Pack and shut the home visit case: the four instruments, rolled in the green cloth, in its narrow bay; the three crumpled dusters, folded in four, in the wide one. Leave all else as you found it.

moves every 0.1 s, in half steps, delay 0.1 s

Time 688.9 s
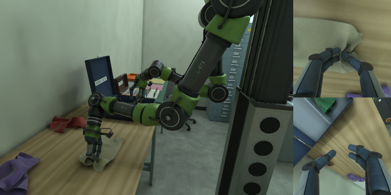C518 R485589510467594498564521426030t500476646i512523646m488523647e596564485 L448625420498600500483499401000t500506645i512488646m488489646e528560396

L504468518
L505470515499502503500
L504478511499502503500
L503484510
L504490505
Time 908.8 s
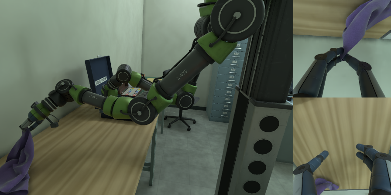C518 R453598477493600498596506473069t500457645i512543646m488544647e553575486 L379594421431572511480496402000t500504646i512497647m488497646e503558402

Re516448503 L502444499e498444501
Re513448502 L502448499e498442501
Re511452503 L502452499e498446501
R503498501e509458501 L504458499e498454501
Re507466502 L504464499e498462501
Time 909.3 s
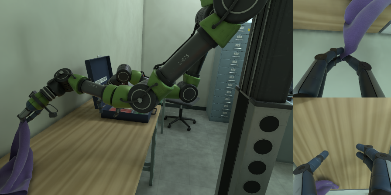C518 R453598477493600498596506473069t500457645i512543646m488544647e557565487 L379583421431572511480496402000t500504646i512497647m488497646e503547402

R502496499e503472501 L502470499e498470501
R502496499e500480500 L503476501e496476501
Re500486500 Le496484501
hold
hold
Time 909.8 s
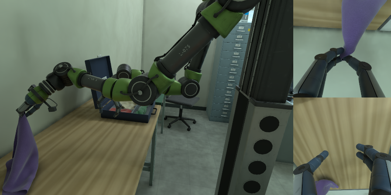C518 R453597477493600498596506473069t500457645i512543646m488544647e558560487 L380578421431572511480496402000t500504646i512497647m488497646e503541402

hold
hold
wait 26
R506500498498502501500t500507500i500493500m500494500 L506494498500502500500
R510500497494506502500t500512500i500488500m500488500 L512488498498506501500
R517502495489514504500t500512500i500488500m500488500 L521480500496512499500
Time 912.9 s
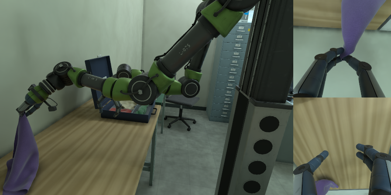C518 R453597477493600498596506473068t500457645i512542647m488543647e558560487 L380578421431572511480496402000t500504646i512497647m488497646e503541402

R525504494482520504500t500511500i500488500m500488500 L530472501492518501500
R535506491479526507500t500505500i500495500m500495500 L540464500490522501500
R541506489475530508500t500504500i500495500m500494500 L546458500490526501500
R544508486472532511500t500503499m500497499 L551456501489530499500
R543508484472534511500t500510498i500492499m500492498 L551458501487532500500
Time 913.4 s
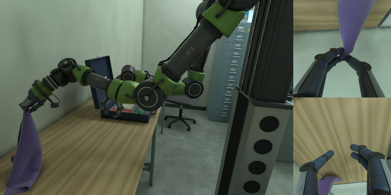C518 R459599475488598486590505457040t500471645i512528647m488528647e567561489 L386572421433573517467491406000t500504646i512497647m488497646e511547399

R541510485471534513500t500503499i500498499m500497499 L553462502485534500500
R541512483473534515500t500507499i500494499m500493499 L556466503486536502500
R540514481474532517500t500496502i500503501m500502501 L558468505486538502500
R541512478474532517500 L560472504486538502500
R541512478474532519500t500495501 L562474503487538504500
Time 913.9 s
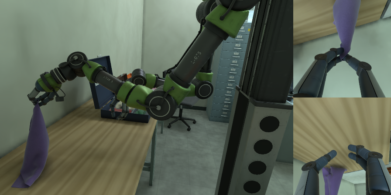C518 R466601471473592472577503436029t500477645i512523646m488523646e581562491 L397564422438574525445482418000t500504646i512497647m488497646e520552395

R539512477474534519500 L563478505485540505500
R539514477477534520500 L563480505485540505500
R536514474479534521500 L563484505485540507500
R533514473482534523500 L563492505485542507500
R530512469483534524500 L563498505486542509500
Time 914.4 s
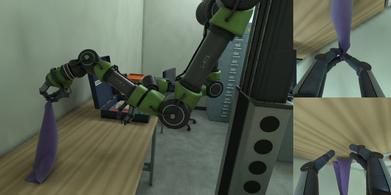C518 R473603467456583467562501421036t500473645i512526647m488526647e592560494 L408561423443576533428473436000t500504645i512497647m488497646e529556391

R528512468484534524500 L560504504486542509500
R525510467484532524500 L559506502487542511500
R521510468488530523500 L556506503488540510500
R518508471490526522500 L549506503490536509500
R514506479493520517500 L539504502494526506500
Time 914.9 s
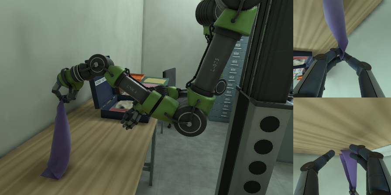C518 R478605461436571471542500409036t500473645i512526647m488526647e597559501 L420561424449576541415463462000t500503645i512497647m488497646e540560387

R512504486495514512500 L528504502495518506500
R508502491496508508500
R505500496 L508500499499506503500
Lt500470479
hold
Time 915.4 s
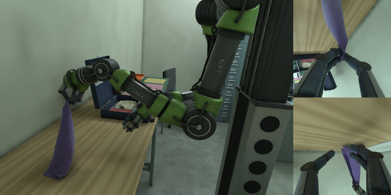C518 R479606458427564476532500405036t500473645i512526647m488526647e596559503 L425562425452576545412459475000t500503645i512497647m488497646e545561385

hold
hold
hold
hold
hold
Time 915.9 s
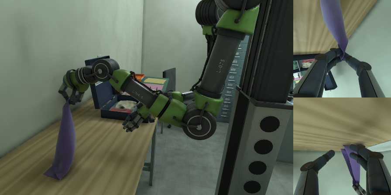C518 R479606458427564475532500405036t500473645i512526647m488526647e596559503 L425562424452576545412459475000t500503645i512497647m488497646e545561385

hold
hold
hold
hold
hold
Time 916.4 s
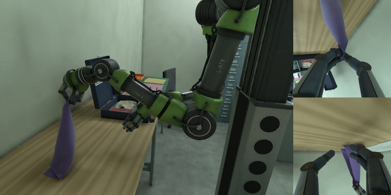C518 R479606458427564475532500405036t500473645i512526647m488526647e596559503 L425562424452576545412459475000t500503645i512497647m488497646e545561385

hold
hold
hold
hold
hold
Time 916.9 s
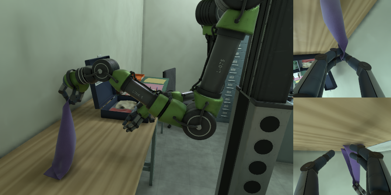C518 R479606458427564475532500405036t500473645i512526647m488526647e596559503 L425562424452576545412459475000t500503645i512497647m488497646e545561385

hold
hold
hold
hold
R501498502500498500500 L506496500500502500500
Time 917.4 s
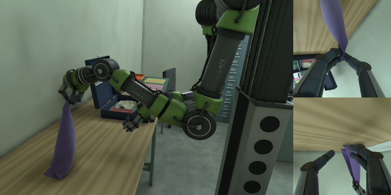C518 R479606458427564475532500405036t500473645i512526647m488526647e596559503 L425562424452576545412459475000t500503645i512497647m488497646e545561385

R497498505 L511494501
R495496510501494497500 L521488502500506500500
R490494516501490497500 L530484503500510500500
R487492519501486497500 L539478504499514503500
R484490524501484497500 L544474505499516503500
